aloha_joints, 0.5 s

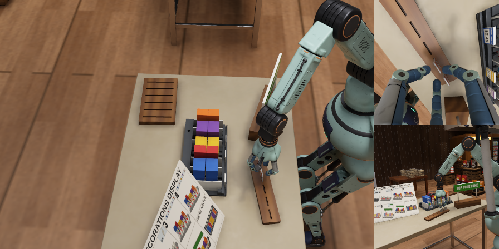R joints -42 27 109 -8 39 98, 334 314 73, -1 0 -100, 63 -77 0, 28, tips 0 -22 147, 19 11 146, -19 11 146. Torso joints 281. Base. Camera 494 1274 1389, 7 -65 -75, -100 -8 -2
[-0.731, 0.472, 1.904, -0.136, 0.678, 1.719, 0.20, 0.000, -0.022, 0.147, 0.019, 0.011, 0.146, -0.019, 0.011, 0.146, 0.281, 0.000, 0.000, 0.000]

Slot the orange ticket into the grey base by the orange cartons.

[-0.724, 0.522, 1.928, -0.151, 0.595, 1.721, 0.20, 0.000, -0.023, 0.147, 0.019, 0.011, 0.146, -0.019, 0.011, 0.146, 0.281, 0.000, 0.000, 0.000]
